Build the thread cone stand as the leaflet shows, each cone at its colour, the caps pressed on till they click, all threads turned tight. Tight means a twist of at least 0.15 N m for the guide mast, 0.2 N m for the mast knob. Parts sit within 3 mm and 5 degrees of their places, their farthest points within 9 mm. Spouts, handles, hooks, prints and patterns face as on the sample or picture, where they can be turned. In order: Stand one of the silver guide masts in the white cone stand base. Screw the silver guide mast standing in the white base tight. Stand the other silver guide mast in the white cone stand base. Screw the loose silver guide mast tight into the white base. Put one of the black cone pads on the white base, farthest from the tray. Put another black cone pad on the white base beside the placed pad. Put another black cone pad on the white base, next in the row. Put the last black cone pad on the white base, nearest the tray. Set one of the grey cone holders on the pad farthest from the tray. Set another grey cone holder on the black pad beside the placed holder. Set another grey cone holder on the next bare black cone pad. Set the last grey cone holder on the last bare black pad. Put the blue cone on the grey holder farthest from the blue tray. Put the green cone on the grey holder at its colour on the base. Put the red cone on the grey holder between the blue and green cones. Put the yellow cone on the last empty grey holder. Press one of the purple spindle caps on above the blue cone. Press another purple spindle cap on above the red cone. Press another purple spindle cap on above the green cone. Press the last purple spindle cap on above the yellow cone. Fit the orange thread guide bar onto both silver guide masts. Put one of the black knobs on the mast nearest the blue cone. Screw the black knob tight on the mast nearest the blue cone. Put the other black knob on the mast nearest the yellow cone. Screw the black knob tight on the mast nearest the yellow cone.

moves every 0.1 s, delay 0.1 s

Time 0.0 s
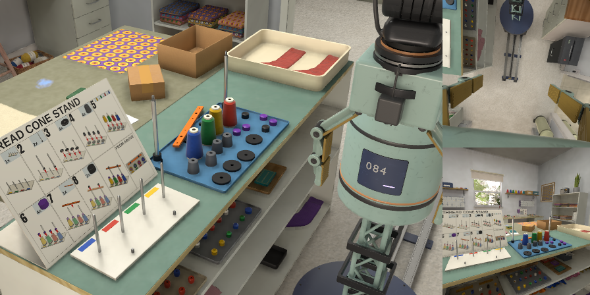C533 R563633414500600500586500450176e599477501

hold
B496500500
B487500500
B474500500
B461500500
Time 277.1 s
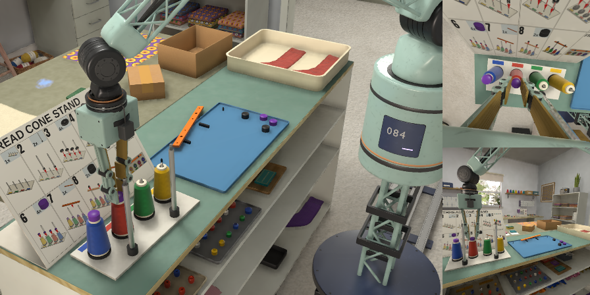C533 R438699505500600500554500584031e524547549

hold
hold
hold
R501491501
R504482504500501500500
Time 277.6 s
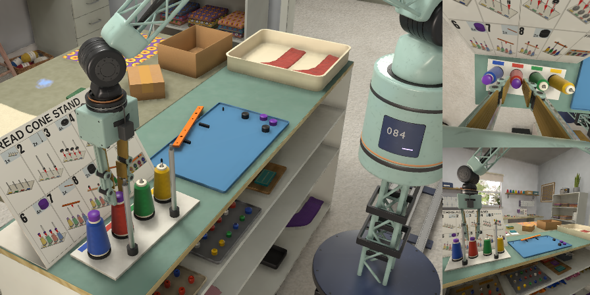C533 R437699505499600500554500584038e524547549

R510476512500503500500
R517478521500505499500
R524483532500507499500
R531489541501508499500
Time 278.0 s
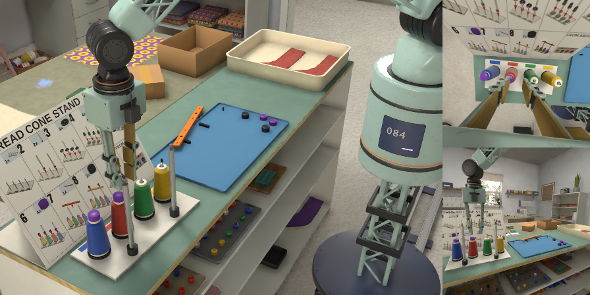C533 R442690511499600500558501581038e528538552

R534498544501509499500
R535503544501509499500
R535506545501509498500
R535507545501509498500
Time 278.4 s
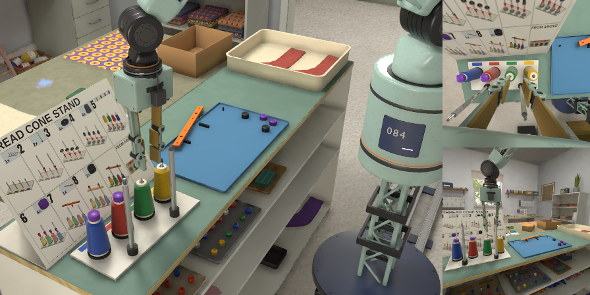C533 R454689527498600499567502574038e535524562

R534509544501510498500
R534510544501509498500
R534509544501509498500
R534509545501509498500
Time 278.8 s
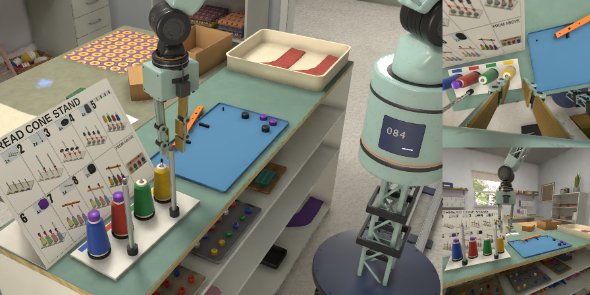C533 R469692546498600499576502565038e539515571

R534509545502510498500
R535510544502509498500
R534510544501509498500
R534509544501509499500
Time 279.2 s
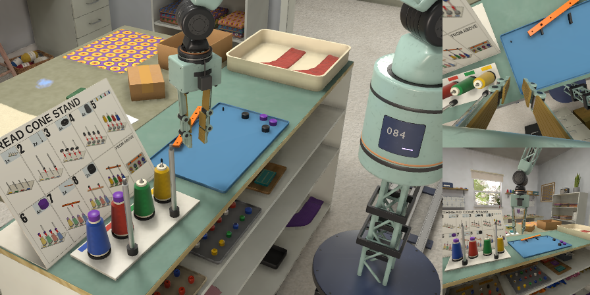C533 R485697566499600499585502552038e541510581

R534509544501509499500
R534509544502509498500
R533509544502509498500
R534509544501509498500
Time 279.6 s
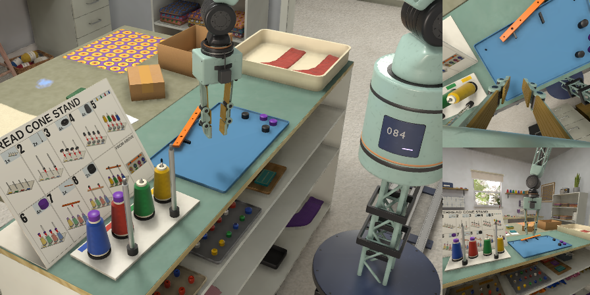C533 R499700585499600499591502541038e542506592

R534509544501510499500
R534509544501510499500
R534510544501509498500
R534510544501509498500
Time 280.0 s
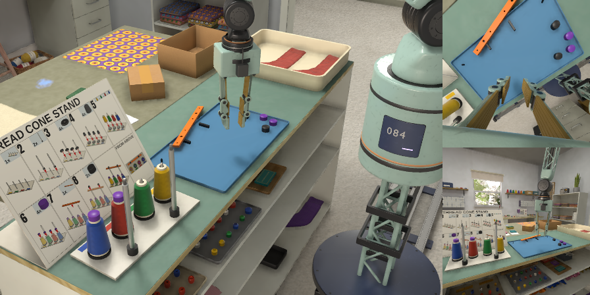C533 R511704601498600499596502529038e542505604

R534511544501509498500
R534510542501509499500
R530510537501508499500
R526509532500507499500
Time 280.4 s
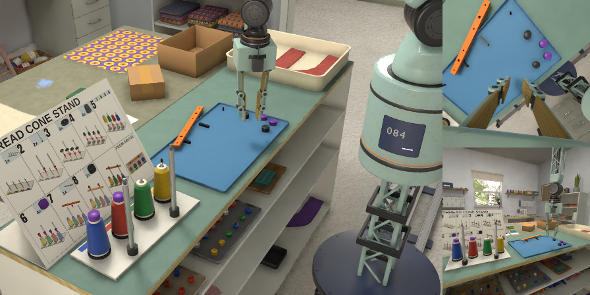C533 R527708622499600500599501514038e541506619

R524509531500506499500
R527511537500507499500
R530513541501508499500
R528515538501508499500
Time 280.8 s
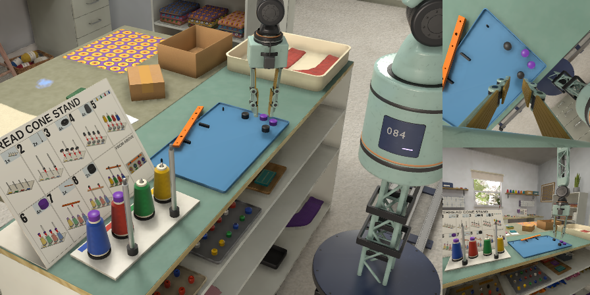C533 R537712633499600499600501506038e540509634

R523514530502507499500
R515513520502505499500
R509510512
R503507505
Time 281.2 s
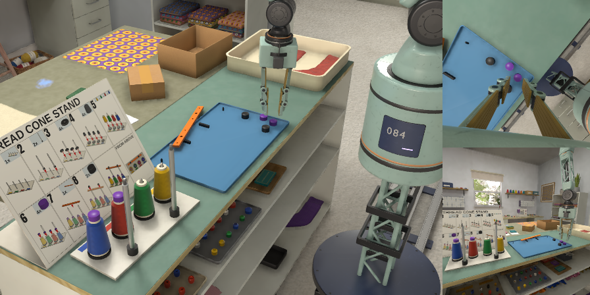C533 R547718647499600499600501496038e538515651

R501504502
R499502500
hold
hold
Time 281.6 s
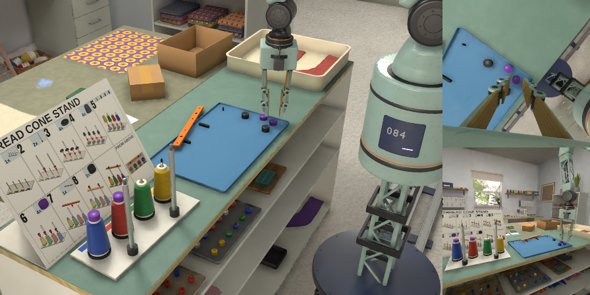C533 R548719648500600500600500496038e536517652

hold
R500508500
R500516500
R500519500
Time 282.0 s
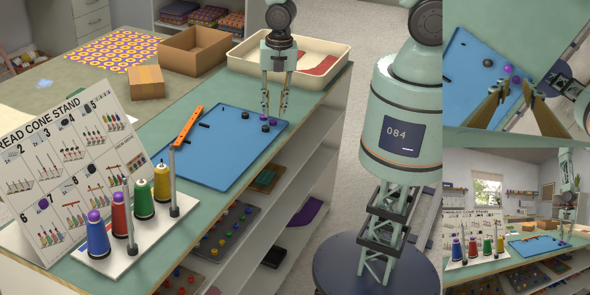C533 R548720648500600500600500496038e535518652

R501516500
R500511500
R500507500
hold
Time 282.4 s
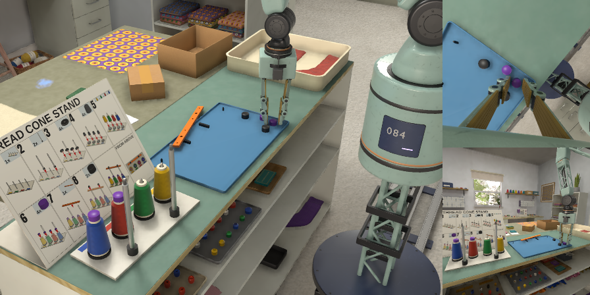C533 R547727648500600500600500496038e529526654

hold
hold
hold
R500500500500500500481
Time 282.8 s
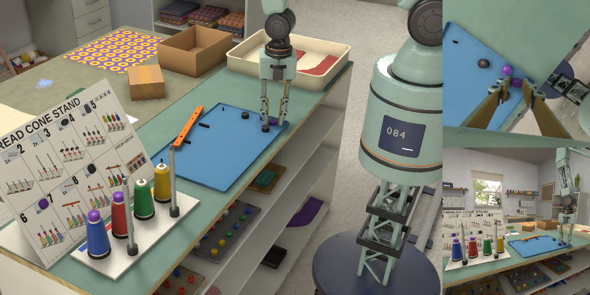C533 R548728648500600500600500496038e529527654

hold
hold
hold
hold
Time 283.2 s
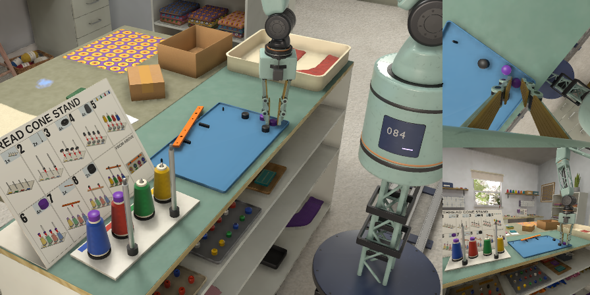C533 R548728648500600500600500496027e529527654

hold
hold
hold
R498491498
R496480495500499500500
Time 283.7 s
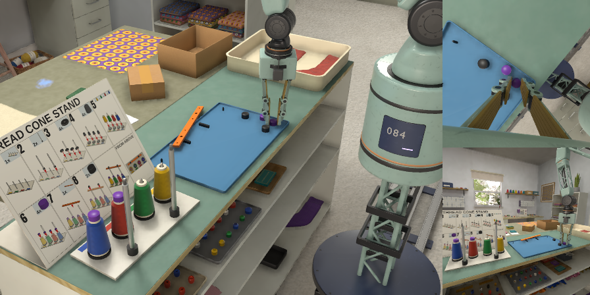C533 R548728648500600500600500496027e529527654

R490470487500497500500
R483468478500495500500
R476469468500493499500
R471473462500491499500
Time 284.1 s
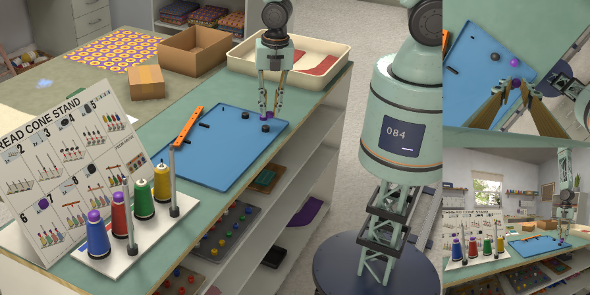C533 R542716641500600501600500501027e536515644

R469479461499490500500
R469483463498491501500
R470484467499492501500
R470485469500492500500
